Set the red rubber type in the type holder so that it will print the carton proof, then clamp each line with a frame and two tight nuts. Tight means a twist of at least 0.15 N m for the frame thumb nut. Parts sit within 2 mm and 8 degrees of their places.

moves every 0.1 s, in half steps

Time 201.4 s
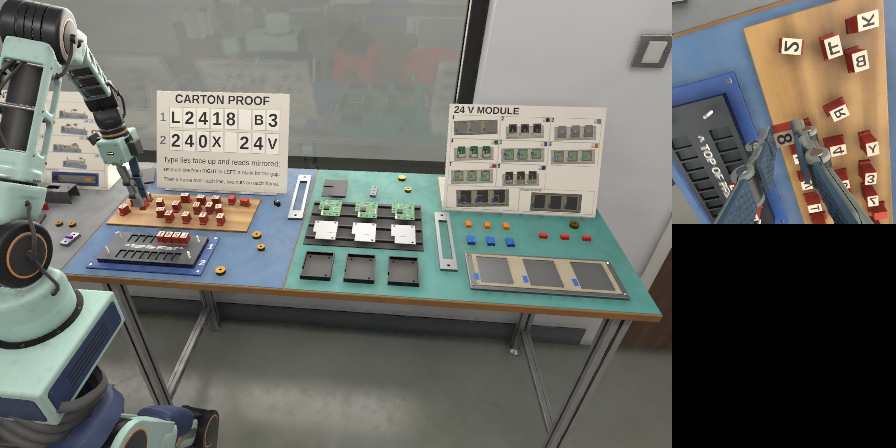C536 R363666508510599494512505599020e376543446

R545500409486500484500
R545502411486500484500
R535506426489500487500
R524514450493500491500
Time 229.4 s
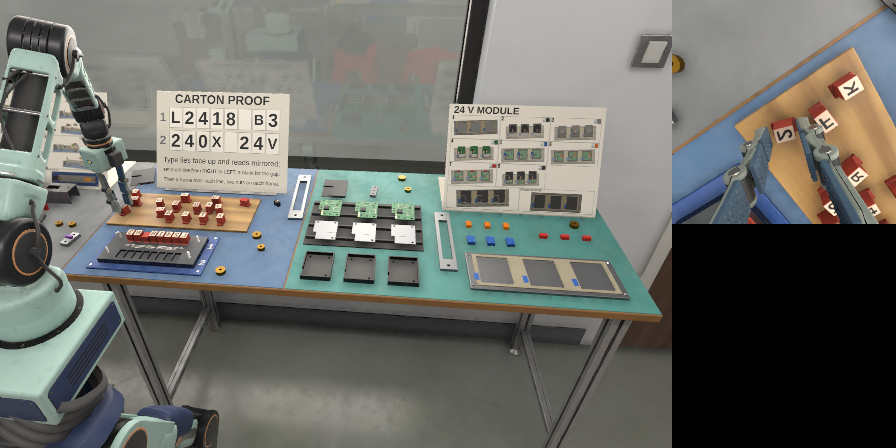C536 R343676521500600500544500590031e369553456

R500508500
R500504500
hold
R500500500500500500482
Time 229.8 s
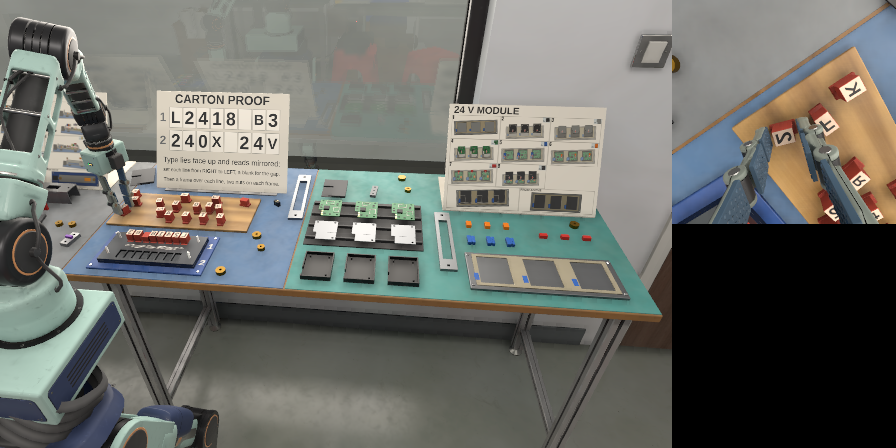C536 R343678521500600500544500590031e369553456

hold
hold
hold
hold
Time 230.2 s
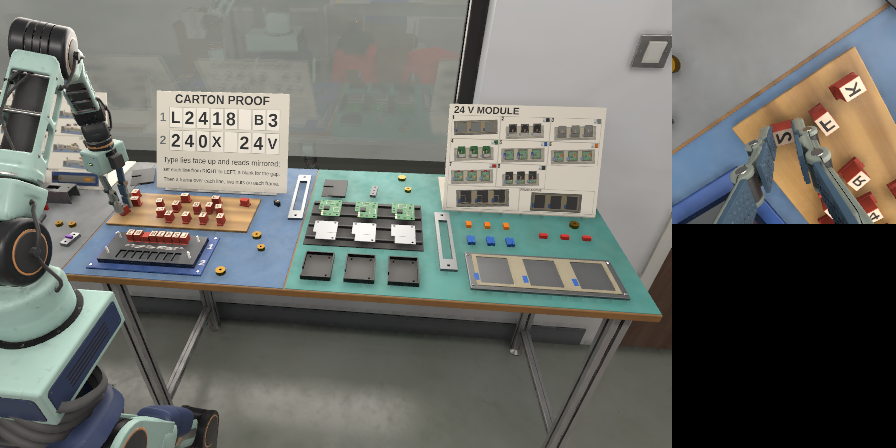C536 R343678521500600500544500590021e369553456

hold
R500496500500500500490
R500476500
R502454498
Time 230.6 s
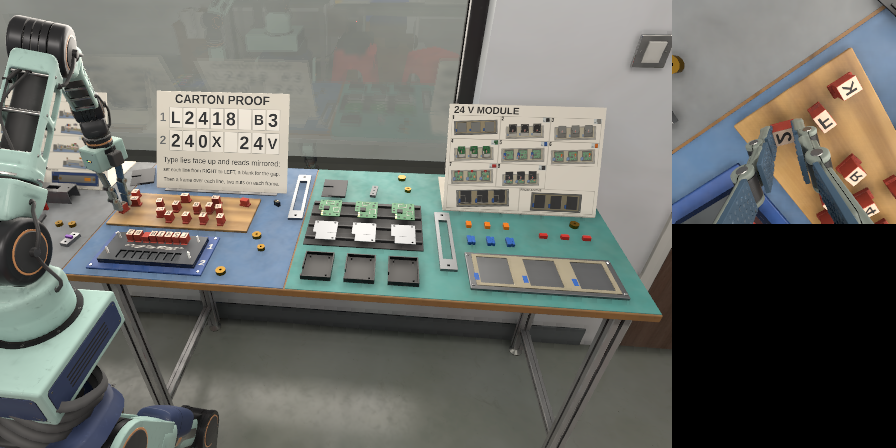C536 R343674521500600500544500590020e369552455

R504448496
R509454491498498500500
R523472473496494498500
R544492453493492495500
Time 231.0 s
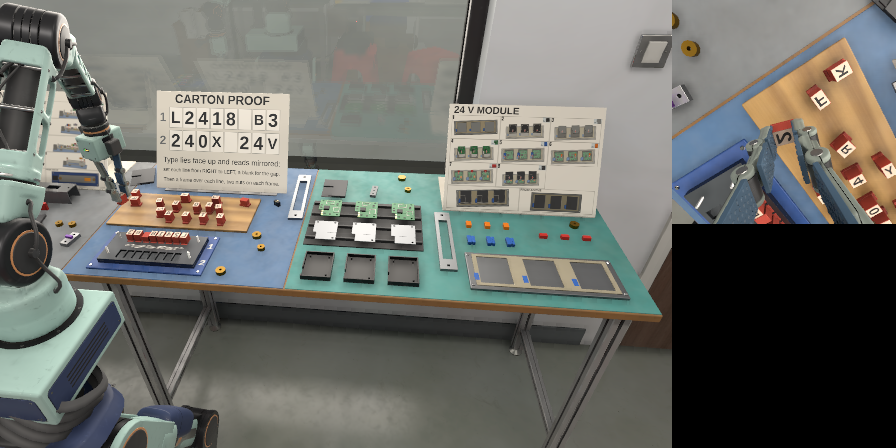C536 R347666516502600499541500591020e371547450

R564500435491488495500
R575500424489486493500
R578500419489484491500
R578500421489484491500
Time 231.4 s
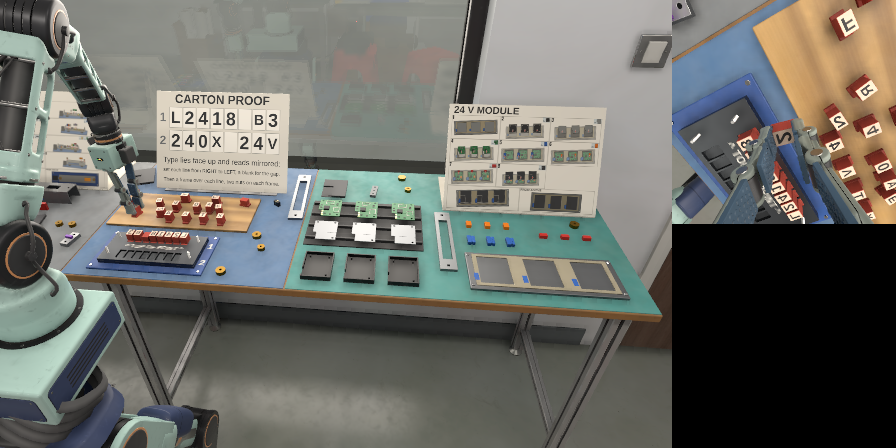C536 R363666500507599493531505595020e376540442

R578502421489486491500
R578502421489486491500
R578500421489486491500
R578500421491486489500
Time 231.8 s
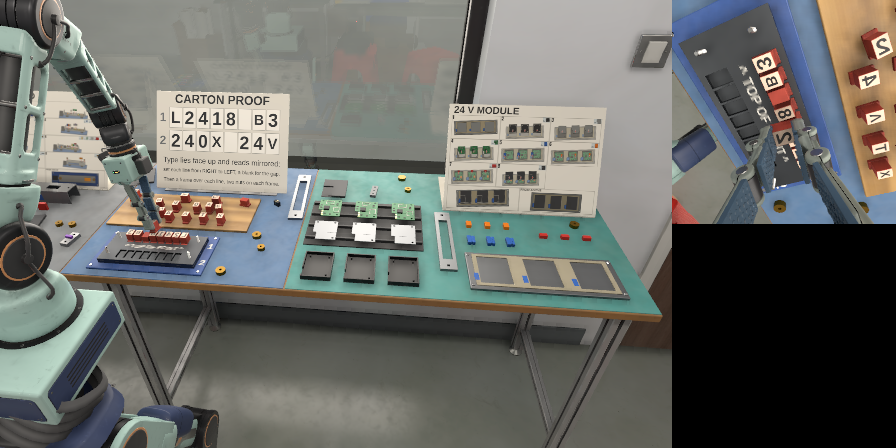C536 R378666485514598488523509597020e379534433

R575500424491486489500
R569502430491488491500
R550508448493492493500
R532516468496494496500
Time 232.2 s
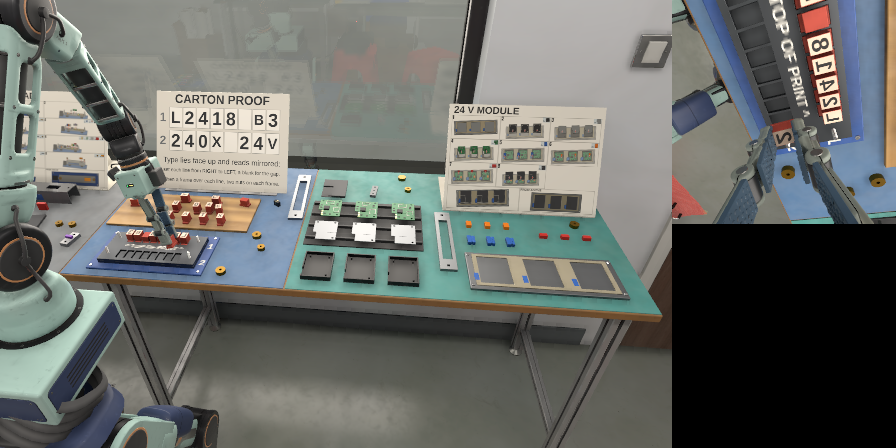C536 R393668469521596484514513598020e381531426

R514512486
hold
hold
hold
hold
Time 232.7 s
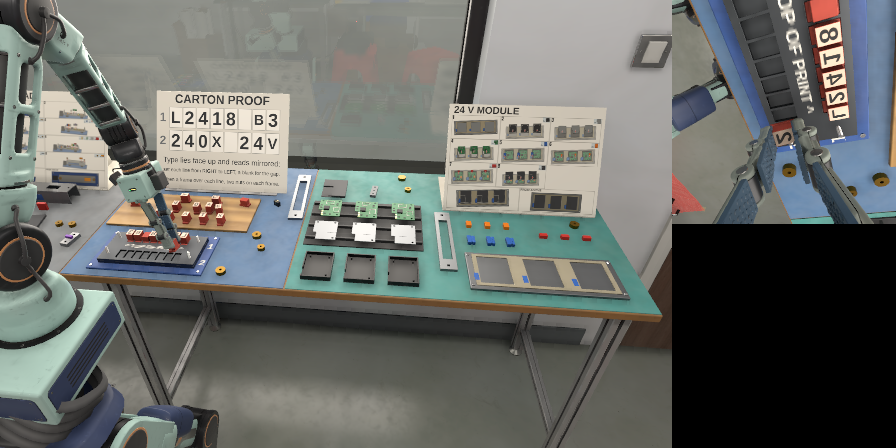C536 R394669468522596484513514598020e381531426

R498516498
R498530496
R500530498500502498500
R500518502
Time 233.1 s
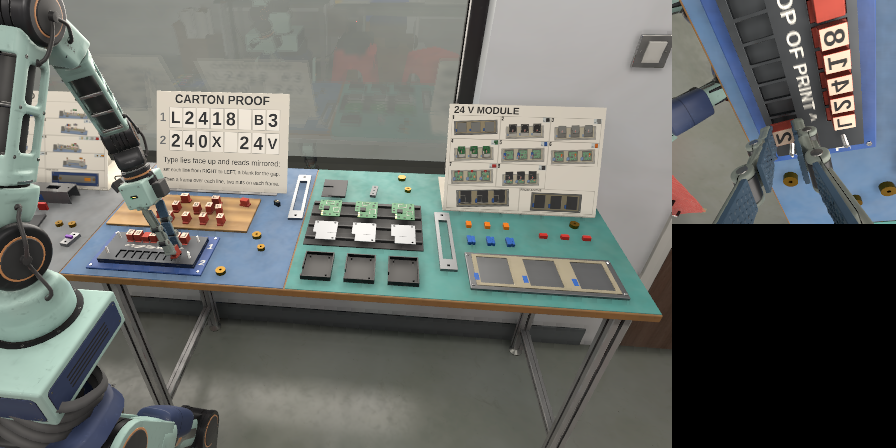C536 R394674467522596483514514598020e381533430

R498510502500500500500
R496504504
R495502505502500502500
R497502506505500507500
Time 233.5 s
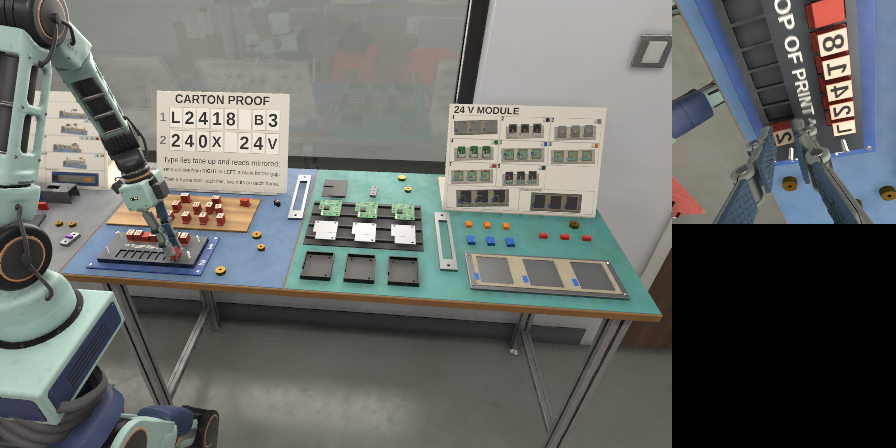C536 R393675468521596484514513598020e382534431

R502504500512500518500
R504504496519498524500
R507506495521498527500
R509508493518500522500
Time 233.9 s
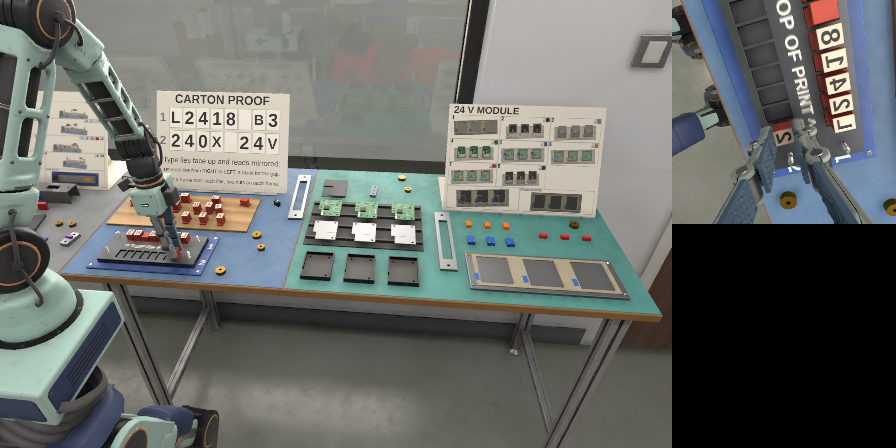C536 R394676467504600498512502599020e389531423

R507506495509500513500
hold
R500502500500500500500
hold
